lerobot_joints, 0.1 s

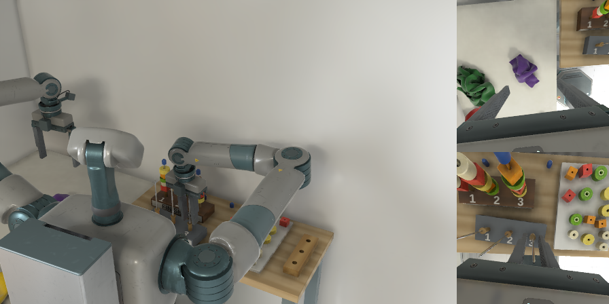R joints 98 11 -93 109 -89 87 -73, 509 43 80, 9 -2 -100, -17 -99 0, 30. L joints -8 117 16 112 117 -86 27, 446 495 229, 0 0 -100, 0 -100 0, 128. Torso joints 610. Base. Camera -693 -616 1090, 80 35 -49, 40 -91 1
{"right_j1.pos": 97.6, "right_j2.pos": 11.4, "right_j3.pos": -93.2, "right_j4.pos": 109.1, "right_j5.pos": -88.5, "right_j6.pos": 87.5, "right_j7.pos": -72.8, "right_grip.pos": 24, "left_j1.pos": -7.9, "left_j2.pos": 116.5, "left_j3.pos": 15.6, "left_j4.pos": 112.2, "left_j5.pos": 116.8, "left_j6.pos": -86.0, "left_j7.pos": 26.8, "left_grip.pos": 100, "t1.pos": 610.3, "forward.pos": 0.0, "left.pos": 0.0, "turn_left.pos": 0.0}

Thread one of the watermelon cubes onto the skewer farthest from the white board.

{"right_j1.pos": 100.0, "right_j2.pos": 11.3, "right_j3.pos": -91.3, "right_j4.pos": 108.7, "right_j5.pos": -85.7, "right_j6.pos": 89.2, "right_j7.pos": -71.7, "right_grip.pos": 24, "left_j1.pos": -7.8, "left_j2.pos": 116.5, "left_j3.pos": 15.6, "left_j4.pos": 112.3, "left_j5.pos": 116.7, "left_j6.pos": -86.0, "left_j7.pos": 26.9, "left_grip.pos": 100, "t1.pos": 610.5, "forward.pos": 0.0, "left.pos": 0.1, "turn_left.pos": 0.0}
